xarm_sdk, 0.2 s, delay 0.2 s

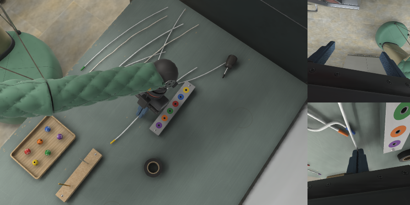R 823 250 27, 2 -50 -86, 100 3 0, 2. L 153 641 321, 0 0 -100, 0 -100 0, 110. Camera 1042 65 1135, -19 21 -96, 71 71 2
right.set_servo_cartesian([822.5, 250.1, 26.7, 179.8, 30.2, 91.5])
right.set_gripper_position(16)
left.set_servo_cartesian([153.1, 641.1, 320.9, 179.8, 0.1, 0.0])
left.set_gripper_position(850)

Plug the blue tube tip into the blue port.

right.set_servo_cartesian([789.3, 239.6, 57.0, 179.9, 29.7, 93.6])
right.set_gripper_position(0)
left.set_servo_cartesian([152.8, 640.9, 321.0, 179.9, 0.1, 0.0])
